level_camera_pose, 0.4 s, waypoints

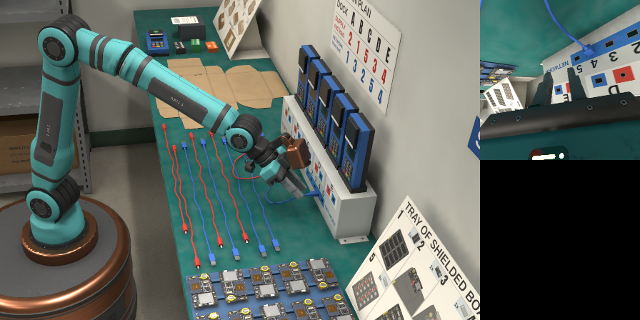R 197 1007 1304, 71 66 -24, 32 -1 95, 27. Base. Camera 1098, 2 57 82, 100 -3 0
R549752576571566476532499595027 B500500500

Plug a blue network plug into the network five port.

R540755562549566443575500566027
